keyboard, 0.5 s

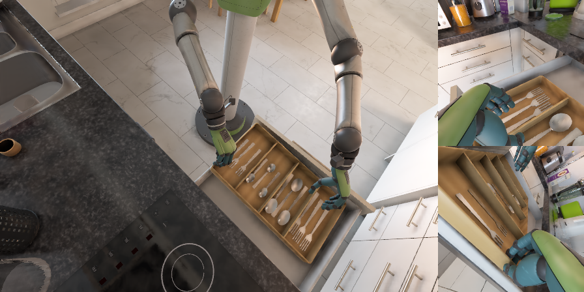R 46 700 298, -24 94 -24, 72 1 -70, 0, tips 16 43 123, 24 56 125, 5 58 125, -12 60 121, -28 54 109. L 384 692 153, -43 87 -23, -62 -10 78, 47, tips 15 -16 124, 21 -78 125, 4 -77 125, -13 -78 121, -28 -80 109. Camera 801, 5 90 44, 100 -6 0

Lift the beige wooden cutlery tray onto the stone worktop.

L> a4 f26 w2 k1 x10 thumb 0 -5 1 index 0 5 0 middle 0 5 0 ring 0 5 0 little 0 7 0
